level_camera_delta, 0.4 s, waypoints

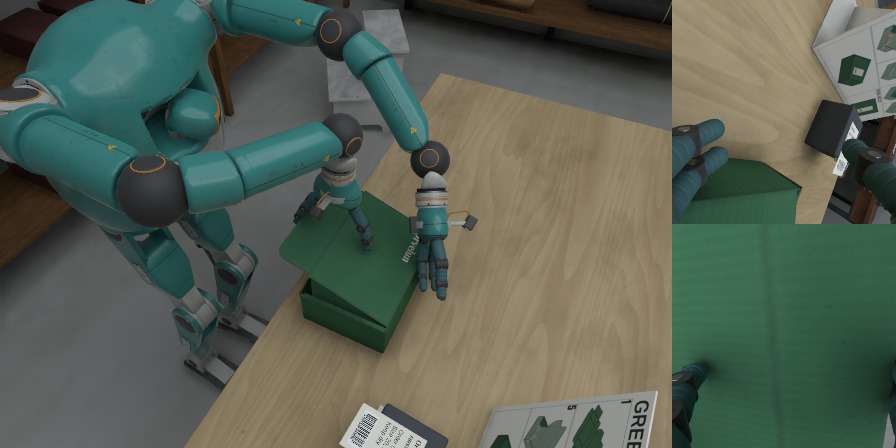R -12 732 627, -5 100 1, -89 -5 46, 126, tips 0 -69 148, 12 78 144, -12 78 144. L 172 764 513, 3 67 -75, 3 -75 -67, 88, tips 0 53 146, 12 -52 147, -12 -51 147. Base. Camera 1674, -1 75 66, 100 1 0

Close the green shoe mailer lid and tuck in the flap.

R517517490489500478485t500502501i500491504m500491504 L499501500500500501502t500500500i500500500m500496500 B500500500
